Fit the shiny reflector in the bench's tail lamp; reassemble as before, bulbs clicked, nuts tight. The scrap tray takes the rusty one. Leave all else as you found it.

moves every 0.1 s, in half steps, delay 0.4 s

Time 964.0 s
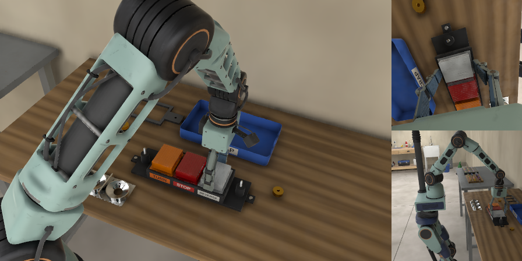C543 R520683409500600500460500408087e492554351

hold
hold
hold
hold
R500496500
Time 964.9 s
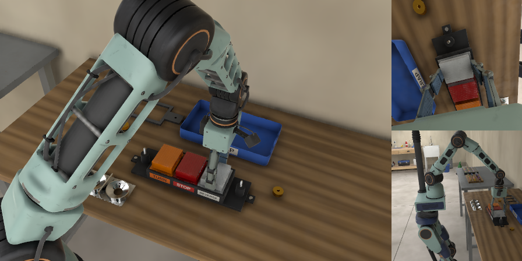C543 R521683408500600500460500408073e492554350

R547450460
R574476440
R590496428
R591502424500500500500
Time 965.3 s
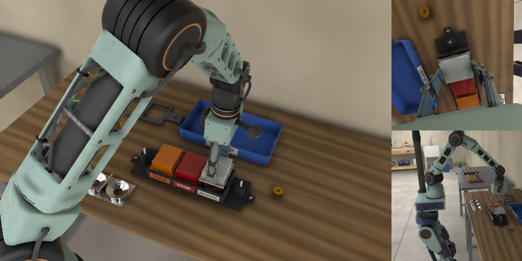C543 R522672407500600500460500408073e488549345

R588506426501500498500
R580516434
R555546455
R530576475
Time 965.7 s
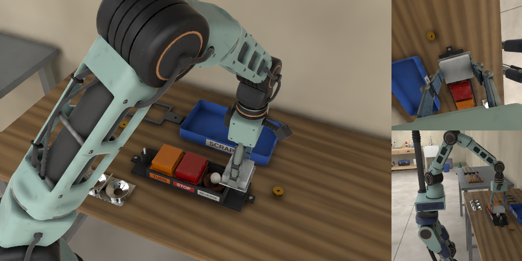C543 R538667394499600500460500408073e493549337

R511594491
R502594501
R498570501
R498540501
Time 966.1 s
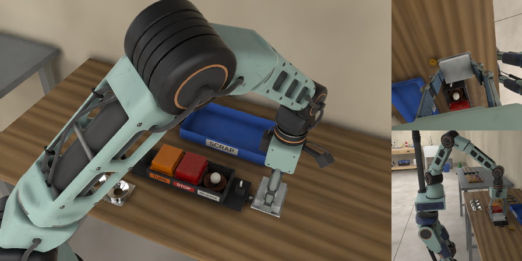C543 R552674382499600500460500408073e501555334

R498514499
hold
hold
R500506500502500501514
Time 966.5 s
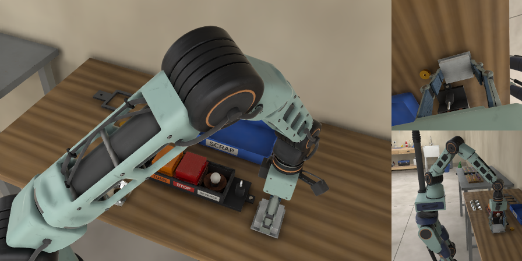C543 R553690382500600500461500408073e507561337

hold
R500502500
R498498499
R500480500
